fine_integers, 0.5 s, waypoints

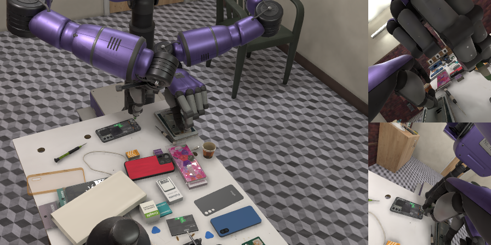R 636 -312 106, -8 -1 -100, -98 17 8, 0, tips 28 73 217, 42 90 220, 10 87 218, -18 75 98, -39 73 89. L 765 -168 59, 62 -6 -78, -78 7 -62, 12, tips 29 -54 196, 30 -110 198, 11 -76 130, -17 -70 116, -37 -69 104. Camera 1810 -852 1126, -65 42 -64, 48 87 8
63563,-31176,10632,19829,-23429,-722,0,2770,7349,21668,4183,8960,21979,1044,8747,21780,-1753,7538,9755,-3875,7287,8923,76460,-16779,5891,-17570,19307,-6704,1225,2911,-5440,19580,3017,-10962,19794,1104,-7607,12998,-1720,-7049,11565,-3706,-6851,10396

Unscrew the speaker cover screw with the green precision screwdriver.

63019,-31634,11100,9581,-29436,-931,0,2752,8180,21389,3980,8364,21761,1047,8447,21641,-1823,7529,9748,-3784,7283,8940,76434,-16819,5889,-17565,19311,-6705,1212,2927,-5400,19580,3009,-10918,19781,1096,-7627,13031,-1726,-7057,11579,-3726,-6828,10324
